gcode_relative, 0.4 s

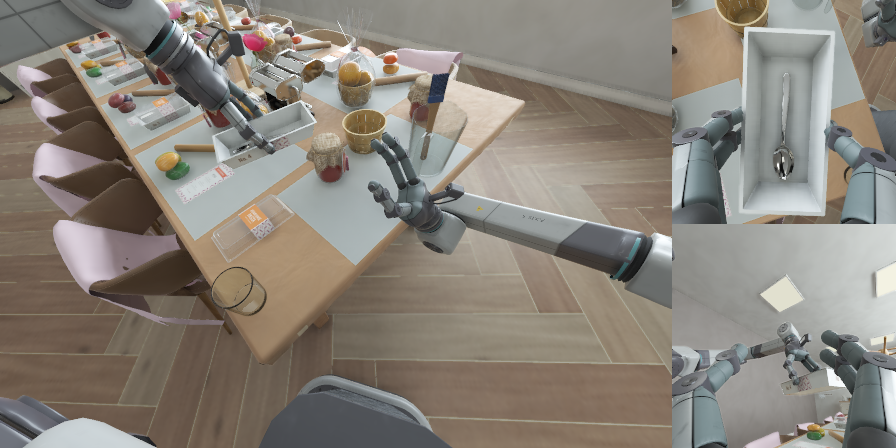R 554 50 958, -5 60 80, 100 4 3, 81, tips 0 -50 146, 12 49 147, -12 49 147. L 606 286 964, 26 -32 -91, -79 -62 -1, 77, tips 0 50 146, 12 -46 147, -12 -43 147. Camera 275 25 1211, 51 22 -83, 25 -96 -10

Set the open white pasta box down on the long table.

T1 G91 G1 X0.0 Y0.0 Z0.0 A0.0 B0.0 C0.0 S57.5
T1 M100 (thumb) 0.0 11.7 0.1
T1 M100 (index) 0.0 -14.0 0.4
T1 M100 (middle) 0.0 -13.5 0.0
T2 G91 G1 X23.5 Y63.0 Z-18.6 A0.9 B1.4 C14.2 S61.9
